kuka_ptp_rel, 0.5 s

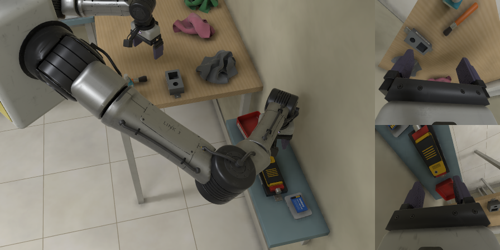R joints 21 62 -36 87 64 -77 -25, 444 -509 154, 0 0 -100, -63 78 0, 64. L joints 45 18 -65 94 48 -98 63, 477 47 187, 0 0 -100, 0 100 0, 94. Torso joints 545. Base. Camera -227 -784 1133, 45 41 -79, 66 -75 -2

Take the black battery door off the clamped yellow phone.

R: PTP_REL {A1 -3.69, A2 0.97, A3 -1.40, A4 -7.23, A5 2.11, A6 8.08, A7 -20.51}
